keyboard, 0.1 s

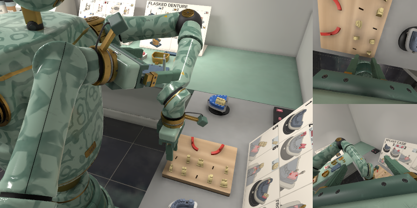R -3 247 499, 70 29 65, 66 7 -75, 110. L 50 591 574, 2 100 -2, -35 -1 -94, 36. Base. Camera 1533, 0 58 82, 100 0 0

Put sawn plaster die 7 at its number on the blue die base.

L> a1 f7 s2
